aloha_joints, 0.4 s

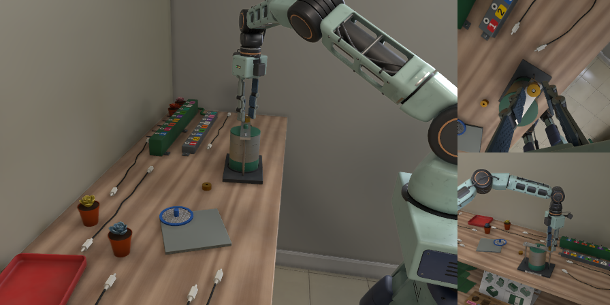R joints 17 57 -49 60 41 78 151, 522 -401 1021, 0 1 -100, -51 -86 -1, 37. Torso joints 395. Base. Camera 267 733 1391, 24 -88 -40, -96 -28 3
[0.297, 0.995, -0.857, 1.050, 0.714, 1.370, 2.643, 0.27, 0.395, 0.000, 0.000, 0.000]

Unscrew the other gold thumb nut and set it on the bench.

[0.297, 0.995, -0.857, 1.050, 0.714, 1.369, 2.648, 0.13, 0.395, 0.000, 0.000, 0.000]
